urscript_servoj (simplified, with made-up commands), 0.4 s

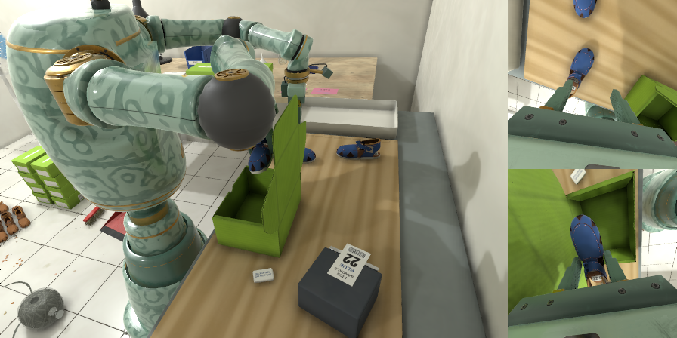R joints 100 47 -94 138 117 -114 69, 360 -183 231, 19 -10 -98, -85 49 -21, 42. L joints 90 14 -89 81 118 -108 83, 507 35 181, 0 1 -100, -33 -95 -1, 70. Torso joints 339. Base. Camera 276 -792 597, 8 82 -57, 98 -16 -10
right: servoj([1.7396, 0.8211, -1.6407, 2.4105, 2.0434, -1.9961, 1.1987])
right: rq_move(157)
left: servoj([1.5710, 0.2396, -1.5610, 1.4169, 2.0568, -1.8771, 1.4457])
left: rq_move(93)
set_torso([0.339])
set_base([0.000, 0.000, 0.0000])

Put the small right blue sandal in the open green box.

right: servoj([1.5272, 0.8749, -1.6998, 2.4133, 1.7389, -1.9291, 1.1359])
right: rq_move(179)
set_base([0.000, 0.000, 0.0002])
